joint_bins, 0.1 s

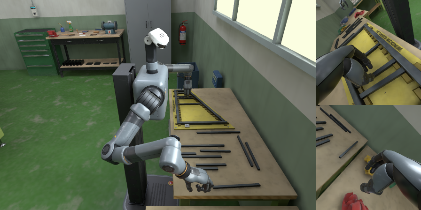R joints -37 35 54 133 78 -82 -21, 300 -518 177, 5 1 -100, 98 18 5, 41, tips 17 18 124, 26 76 125, 6 76 125, -13 41 66. L joints -38 65 30 96 112 -94 -104, 253 542 46, 1 -6 -100, -7 100 -6, 12, tips 17 -32 122, 25 -61 124, 6 -61 124, -14 -43 57. Torso joints 706. Base. Camera 231 -1091 909, -12 85 -51, 99 12 -4

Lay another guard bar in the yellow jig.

128 128 128 128 128 128 128 110 128 128 128 128 128 128 128 128 128 128 128 128 127 132 129 135 132 132 136 40 128 128 128 128 128 128 128 128 128 128 129 130 128 128 128 128
